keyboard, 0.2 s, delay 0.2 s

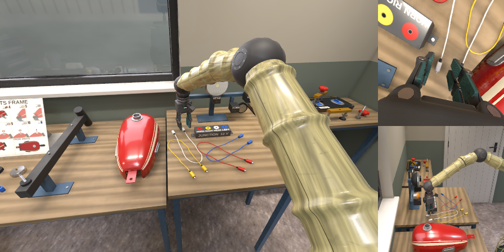R -28 535 786, 1 100 -3, -93 0 -38, 41. Camera 593, 0 57 82, 100 0 0

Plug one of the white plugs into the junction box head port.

> f1
